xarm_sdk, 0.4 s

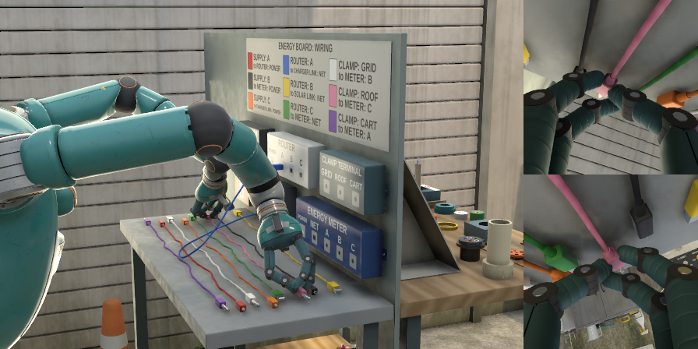R 562 -288 26, 4 -67 -74, 93 -25 27, 0, tips 0 -7 143, 12 13 147, -12 -2 141. L 564 337 25, 3 67 -74, -93 -25 -27, 0, tips 0 6 143, 12 -14 148, -12 3 141. Base. Camera 27 -1535 510, 34 92 -19, 94 -35 -1
right.set_servo_cartesian([562.2, -287.9, 26.5, 160.0, 38.0, 62.6])
right.set_gripper_position(0)
right.move_thumb(0.0, -7.2, 142.7)
right.move_index(11.5, 13.4, 147.1)
right.move_middle(-11.5, -2.4, 141.5)
left.set_servo_cartesian([564.3, 336.9, 24.5, -159.8, 38.1, -62.0])
left.set_gripper_position(0)
left.move_thumb(0.0, 6.0, 142.7)
left.move_index(11.5, -13.6, 147.7)
left.move_middle(-11.5, 3.4, 141.0)
base.move(0.0, 0.0, 0.0)

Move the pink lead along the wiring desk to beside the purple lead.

right.set_servo_cartesian([508.1, -289.3, 48.0, 160.0, 37.9, 62.5])
right.move_thumb(0.0, 4.5, 137.9)
right.move_index(11.5, -6.5, 139.1)
right.move_middle(-11.5, -4.8, 141.2)
left.set_servo_cartesian([509.1, 336.0, 46.7, -159.7, 38.1, -62.0])
left.move_thumb(0.0, -3.8, 138.8)
left.move_index(11.5, 7.4, 138.7)
left.move_middle(-11.5, 4.3, 141.1)
